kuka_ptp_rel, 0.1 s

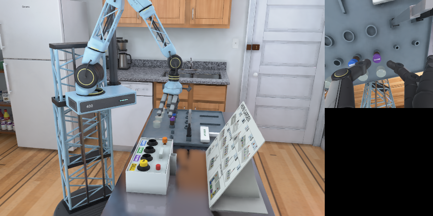R joints -50 19 1 131 -7 31 114, 364 354 1021, 3 -5 -100, 54 -84 6, 43, tips 0 -34 176, 30 124 157, 0 32 177, -30 124 157. Torso joints 579. Camera 1557 -573 1538, -77 55 -31, 58 81 1

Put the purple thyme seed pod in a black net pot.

GRIP(42.3)
